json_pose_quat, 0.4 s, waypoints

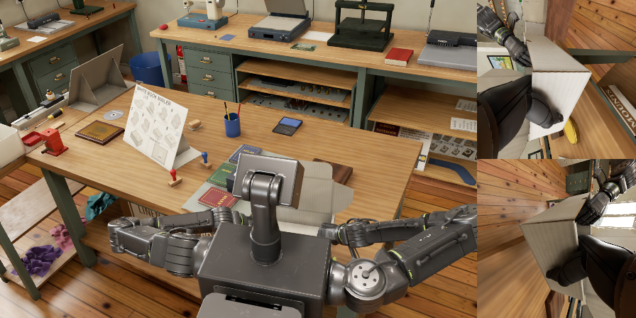R 446 -109 107, 65 -3 -76, -2 100 -6, 4, tips 13 26 104, 16 43 105, 4 42 104, -10 41 102, -23 40 91. L 441 120 104, 68 2 -74, -1 100 2, 4, tips 5 -26 104, 18 -42 105, 2 -43 107, -11 -43 102, -23 -45 91. Base. Camera -553 -165 1155, 77 27 -58, 27 -96 -7
{"right": {"position": [0.446, -0.109, 0.107], "rotation": [0.343, -0.022, 0.939, -0.026], "gripper": 0.004, "thumb": [0.013, 0.026, 0.104], "index": [0.016, 0.043, 0.105], "middle": [0.004, 0.042, 0.104], "ring": [-0.010, 0.041, 0.102], "little": [-0.023, 0.040, 0.091]}, "left": {"position": [0.441, 0.120, 0.104], "rotation": [0.363, -0.003, 0.932, 0.010], "gripper": 0.004, "thumb": [0.005, -0.026, 0.104], "index": [0.018, -0.042, 0.105], "middle": [0.002, -0.043, 0.107], "ring": [-0.011, -0.043, 0.102], "little": [-0.023, -0.045, 0.091]}, "base": [0.000, 0.000, 0.000]}

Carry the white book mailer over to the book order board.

{"right": {"position": [0.515, -0.203, 0.083], "rotation": [0.340, 0.071, 0.936, -0.057], "gripper": 0.000, "thumb": [0.015, 0.055, 0.091], "index": [0.016, 0.030, 0.100], "middle": [0.004, 0.031, 0.097], "ring": [-0.009, 0.035, 0.098], "little": [-0.022, 0.038, 0.090]}, "left": {"position": [0.554, 0.023, 0.080], "rotation": [0.363, 0.086, 0.928, -0.023], "gripper": 0.000, "thumb": [0.004, -0.051, 0.093], "index": [0.015, -0.024, 0.095], "middle": [0.004, -0.034, 0.103], "ring": [-0.010, -0.041, 0.101]}}
